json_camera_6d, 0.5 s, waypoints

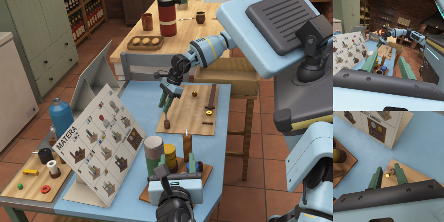R -13 -17 1394, -36 87 33, -48 -47 74, 33. L 26 117 753, 6 -51 86, 99 -7 -11, 57. Base. Camera 909, -8 -82 -57
{"right": {"position": [-0.013, -0.017, 1.394], "rotation": [-0.804, -0.104, -0.586, -0.478, -0.474, 0.739], "gripper": 0.033}, "left": {"position": [0.026, 0.117, 0.753], "rotation": [-0.117, -0.857, -0.502, 0.991, -0.071, -0.109], "gripper": 0.057}, "base": [0.000, 0.000, 0.000]}

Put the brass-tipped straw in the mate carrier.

{"right": {"position": [-0.013, -0.017, 1.395], "rotation": [-0.806, -0.105, -0.582, -0.477, -0.467, 0.744], "gripper": 0.000}, "left": {"position": [0.026, 0.117, 0.753], "rotation": [-0.117, -0.857, -0.502, 0.991, -0.071, -0.109], "gripper": 0.057}, "base": [0.000, 0.000, 0.000]}
